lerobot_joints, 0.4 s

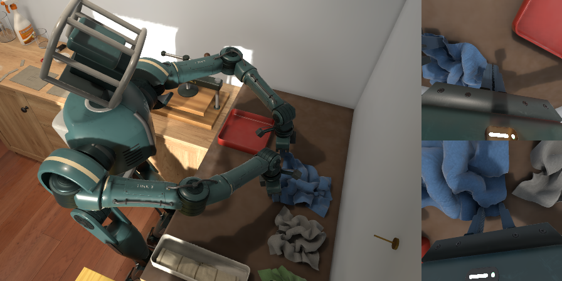R joints 80 -16 -99 43 -104 68 46, 557 133 16, 25 7 -96, 28 -96 0, 32. L joints 88 48 -97 87 83 -76 48, 544 282 70, 14 3 -99, -14 99 1, 2. Torso joints 396. Base. Camera 529 -540 1017, -21 63 -75, 95 33 1
{"right_j1.pos": 79.6, "right_j2.pos": -15.9, "right_j3.pos": -98.7, "right_j4.pos": 42.5, "right_j5.pos": -103.8, "right_j6.pos": 67.9, "right_j7.pos": 46.2, "right_grip.pos": 29, "left_j1.pos": 88.1, "left_j2.pos": 48.3, "left_j3.pos": -97.3, "left_j4.pos": 86.9, "left_j5.pos": 82.6, "left_j6.pos": -75.8, "left_j7.pos": 47.9, "left_grip.pos": 2, "t1.pos": 396.0, "forward.pos": 0.0, "left.pos": 0.0, "turn_left.pos": 0.0}

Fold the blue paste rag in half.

{"right_j1.pos": 79.6, "right_j2.pos": -14.5, "right_j3.pos": -97.9, "right_j4.pos": 47.0, "right_j5.pos": -100.7, "right_j6.pos": 73.6, "right_j7.pos": 47.6, "right_grip.pos": 29, "left_j1.pos": 87.6, "left_j2.pos": 51.9, "left_j3.pos": -97.2, "left_j4.pos": 93.1, "left_j5.pos": 82.4, "left_j6.pos": -76.6, "left_j7.pos": 49.0, "left_grip.pos": 2, "t1.pos": 395.8, "forward.pos": -0.2, "left.pos": 0.0, "turn_left.pos": 0.0}
